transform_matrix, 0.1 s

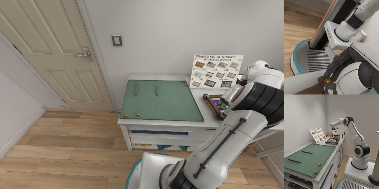R 446 -326 77, -1 -2 -100, -79 61 0, 12, tips 21 49 177, 34 81 178, 9 83 178, -14 61 80, -31 59 72. Base. Camera 22 167 609, 70 10 -71, 15 -99 0
matrix: -0.607 -0.794 -0.015 0.446 -0.794 0.608 -0.018 -0.326 0.023 0.001 -1.000 0.077; gripper: 0.012; thumb: 0.021 0.049 0.177; index: 0.034 0.081 0.178; middle: 0.009 0.083 0.178; ring: -0.014 0.061 0.080; little: -0.031 0.059 0.072
base: 0.000 0.000 0.000

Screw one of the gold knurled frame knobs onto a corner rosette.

matrix: -0.870 -0.494 -0.004 0.446 -0.494 0.870 -0.002 -0.326 0.004 0.000 -1.000 0.076; gripper: 0.000; thumb: 0.022 0.061 0.173; index: 0.033 0.076 0.176; middle: 0.008 0.076 0.176; ring: -0.014 0.061 0.079; little: -0.030 0.059 0.073
